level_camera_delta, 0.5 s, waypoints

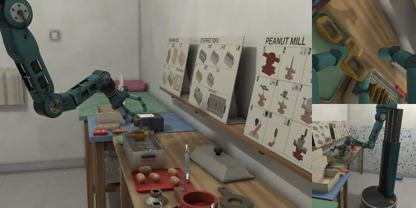R -79 337 1485, 77 64 0, 32 -38 -87, 58, tips 0 -38 152, 31 18 152, -33 19 152. Base. Camera 1259, 0 19 98, 100 0 0

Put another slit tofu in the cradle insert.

R510472404499566500496t500502500i500500499m503498499 B500500500
